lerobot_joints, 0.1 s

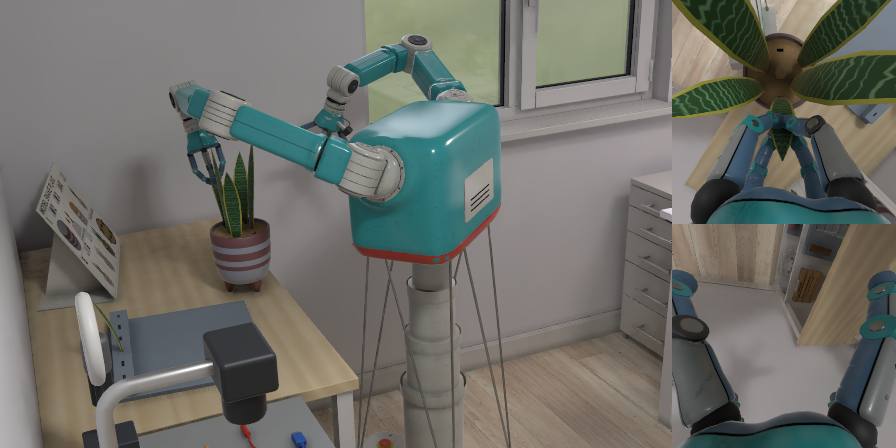R joints 102 71 -81 129 89 -73 64, 418 -195 256, 35 9 -93, 89 27 37, 126, tips 0 -94 107, 94 0 109, 0 95 109, -95 0 109. L joints 110 42 -98 64 128 -103 -9, 498 195 284, -32 7 -95, -60 76 26, 0, tips 0 5 122, 6 0 122, 0 -8 122, -8 0 122. Torso joints 435. Base. Camera -779 1820 920, 47 -81 -35, -88 -48 -5
{"right_j1.pos": 101.7, "right_j2.pos": 71.4, "right_j3.pos": -81.4, "right_j4.pos": 128.9, "right_j5.pos": 89.3, "right_j6.pos": -73.1, "right_j7.pos": 64.5, "right_grip.pos": 100, "right_thumb_x.pos": 0.0, "right_thumb_y.pos": -94.4, "right_thumb_z.pos": 107.5, "right_index_x.pos": 94.0, "right_index_y.pos": 0.0, "right_index_z.pos": 109.4, "right_middle_x.pos": 0.0, "right_middle_y.pos": 95.4, "right_middle_z.pos": 108.7, "right_ring_x.pos": -95.4, "right_ring_y.pos": 0.0, "right_ring_z.pos": 108.7, "left_j1.pos": 110.0, "left_j2.pos": 42.1, "left_j3.pos": -98.4, "left_j4.pos": 64.4, "left_j5.pos": 127.6, "left_j6.pos": -102.5, "left_j7.pos": -9.3, "left_grip.pos": 0, "left_thumb_x.pos": 0.0, "left_thumb_y.pos": 5.4, "left_thumb_z.pos": 122.3, "left_index_x.pos": 6.4, "left_index_y.pos": 0.0, "left_index_z.pos": 122.0, "left_middle_x.pos": 0.0, "left_middle_y.pos": -8.2, "left_middle_z.pos": 122.5, "left_ring_x.pos": -8.1, "left_ring_y.pos": 0.0, "left_ring_z.pos": 122.3, "t1.pos": 435.4, "forward.pos": 0.0, "left.pos": 0.0, "turn_left.pos": 0.0}

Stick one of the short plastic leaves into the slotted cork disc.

{"right_j1.pos": 101.7, "right_j2.pos": 71.4, "right_j3.pos": -81.4, "right_j4.pos": 128.9, "right_j5.pos": 89.3, "right_j6.pos": -73.1, "right_j7.pos": 64.5, "right_grip.pos": 100, "right_thumb_x.pos": 0.0, "right_thumb_y.pos": -94.9, "right_thumb_z.pos": 107.6, "right_index_x.pos": 95.4, "right_index_y.pos": 0.0, "right_index_z.pos": 108.4, "right_middle_x.pos": 0.0, "right_middle_y.pos": 94.9, "right_middle_z.pos": 108.8, "right_ring_x.pos": -94.9, "right_ring_y.pos": 0.0, "right_ring_z.pos": 108.3, "left_j1.pos": 109.8, "left_j2.pos": 42.3, "left_j3.pos": -98.4, "left_j4.pos": 64.9, "left_j5.pos": 127.6, "left_j6.pos": -102.2, "left_j7.pos": -8.9, "left_grip.pos": 0, "left_thumb_x.pos": 0.0, "left_thumb_y.pos": -12.5, "left_thumb_z.pos": 109.3, "left_index_x.pos": -20.6, "left_index_y.pos": -1.0, "left_index_z.pos": 100.0, "left_middle_x.pos": -1.0, "left_middle_y.pos": 8.8, "left_middle_z.pos": 112.4, "left_ring_x.pos": 10.9, "left_ring_y.pos": -2.0, "left_ring_z.pos": 110.3, "t1.pos": 435.4, "forward.pos": 0.1, "left.pos": 0.0, "turn_left.pos": 0.0}
